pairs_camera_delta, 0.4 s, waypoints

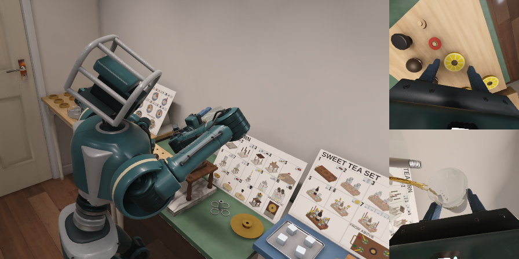R 67 -56 1204, 62 -53 58, -33 -84 -42, 57. L -269 161 1514, -7 89 45, -100 -8 0, 67. Base. Camera 907, 7 -89 -45

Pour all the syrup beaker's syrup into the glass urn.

R: position x=-5 y=-4 z=-2 rotation rx=-0.1 ry=+2.9 rz=-5.7 grip=-10 | L: position x=+0 y=+0 z=+0
